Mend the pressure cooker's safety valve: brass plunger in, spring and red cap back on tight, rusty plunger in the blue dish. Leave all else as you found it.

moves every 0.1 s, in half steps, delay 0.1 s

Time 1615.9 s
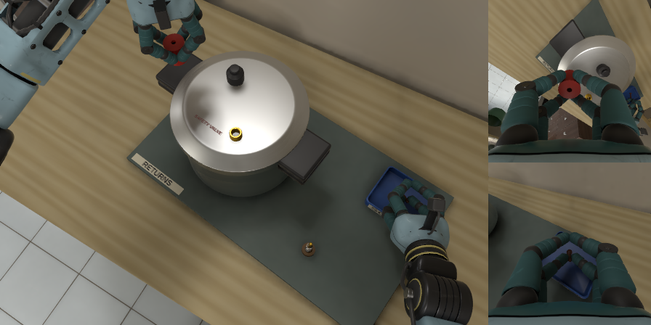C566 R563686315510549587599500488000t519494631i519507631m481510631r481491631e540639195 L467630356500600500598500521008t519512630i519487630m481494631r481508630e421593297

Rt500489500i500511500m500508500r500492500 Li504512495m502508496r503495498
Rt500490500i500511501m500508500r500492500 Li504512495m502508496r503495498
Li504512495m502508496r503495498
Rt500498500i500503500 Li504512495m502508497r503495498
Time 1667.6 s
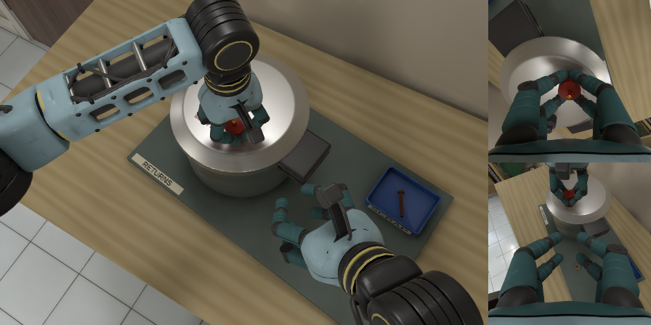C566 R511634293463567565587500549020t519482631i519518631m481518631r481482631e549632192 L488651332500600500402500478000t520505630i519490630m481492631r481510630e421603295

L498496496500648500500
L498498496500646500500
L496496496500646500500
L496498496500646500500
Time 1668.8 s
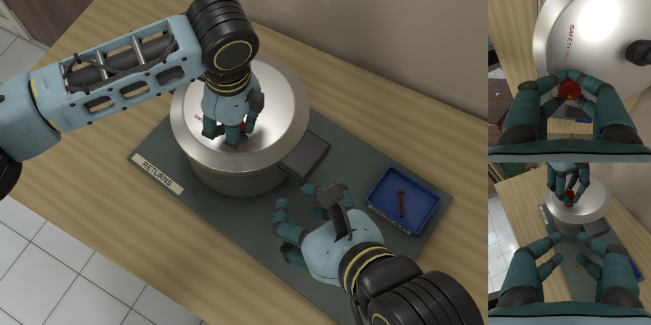C566 R511634293463567565587500549020t519482631i519518631m481518631r481482631e549632192 L488651332500600500563500577000t520505630i519490630m481492631r481510630e420598297

L496496498500562500500t499506500i500499499m500498499r500501499
Lt499515501i500490501m500488501r500510501
L498496498500502500500t499515500i500488501m500486500r500511501
L498498498500456500500t499514500i500488501m500486500r500511501
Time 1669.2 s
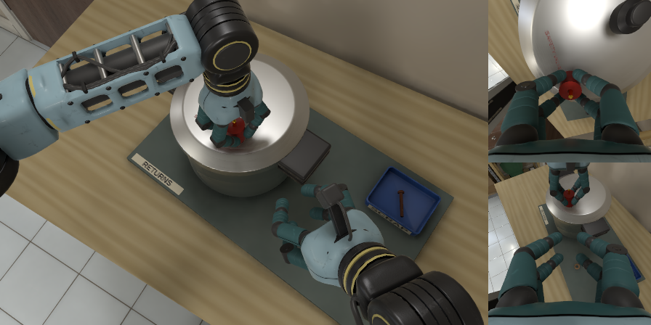C566 R511634293463567565587500549020t519482631i519518631m481518631r481482631e549632192 L488651332500600500581500558018t520518631i519483631m481484631r481517631e420598297

L498500498500410500500t499505500i500495500m500493500r500505500
L498500498500374500500t499500500i500499500m500499500r500501500
L498498498502360500500
L498498496500354500500e504502498
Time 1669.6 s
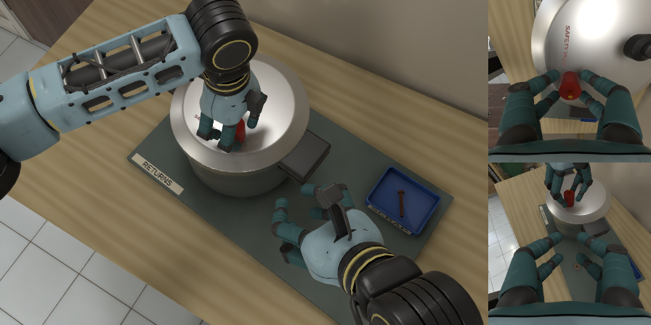C566 R511634293463567565587500549020t519482631i519518631m481518631r481482631e549632192 L488651332500600500536500593028t519522631i519478631m481478631r481522631e420599296

L498500496500352500500
L498500498500352500500
L498500498500352500500
L498498498500354500500
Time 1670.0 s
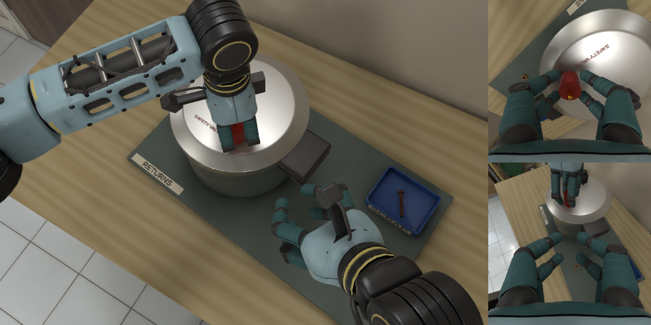C566 R511634293463567565587500549020t519482631i519518631m481518631r481482631e549632192 L488651332500600500455500589027t518522631i519478631m481478631r481522631e420600296

L498498498500352500500
L498498498500352500500e506504497
L498498498500352500500
L498498498500354500500
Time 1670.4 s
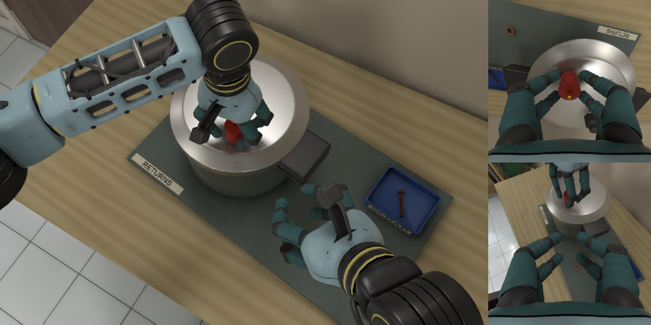C566 R511634293463567565587500549020t519482631i519518631m481518631r481482631e549632192 L488651332500600500404500527027t518522631i519478631m481478631r481522631e421601296

L498500498500354500500
L498500498500354498500
L498500498500352500500
L498498498500352500500e503506494
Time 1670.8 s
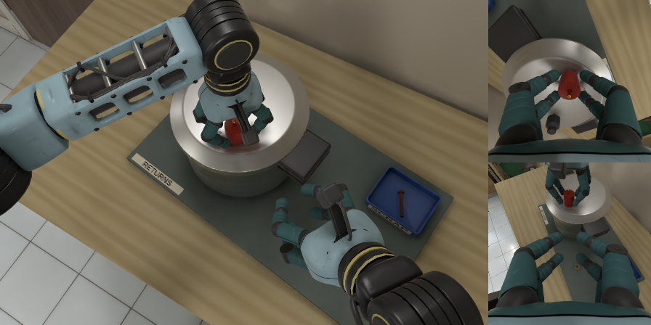C566 R511634293463567565587500549020t519482631i519518631m481518631r481482631e549632192 L488651332500600500415500447027t518522631i519478631m481478631r481522631e421603295

L498498498500352500500
L498498498502352500500
L498498498502352500500
L498498496500354500500
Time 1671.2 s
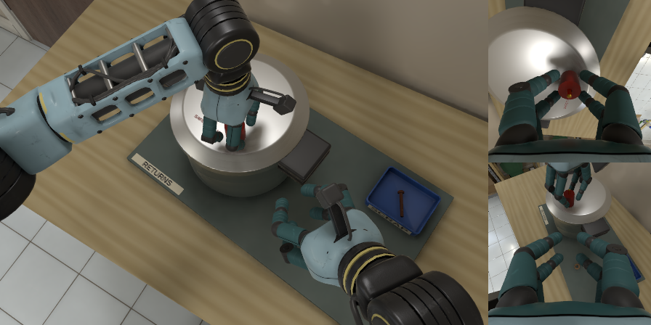C566 R511634293463567565587500549020t519482631i519518631m481518631r481482631e549632192 L488651332500600500482500402027t518522631i519478631m481478631r481522631e422605295

L498500496500354500500
L498500496500354500500e505508494
L498500498502352500500
L496498498502352500500
